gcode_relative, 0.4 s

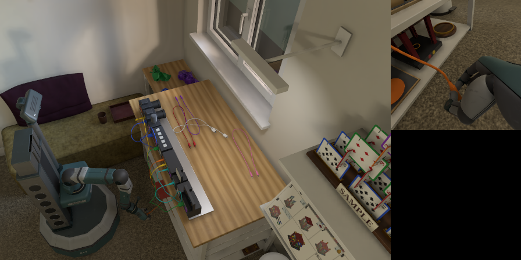R 500 -147 191, 54 38 -75, 27 -92 -27, 0, tips 20 37 106, 19 56 107, 7 45 63. Base. Camera 457 -1234 2351, 21 63 -75, 96 -28 4

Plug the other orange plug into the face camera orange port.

G91 G1 X-50.2 Y-1.3 Z56.3 A2.1 B15.8 C6.5 S0.0
M100 (thumb) -1.3 0.7 0.2
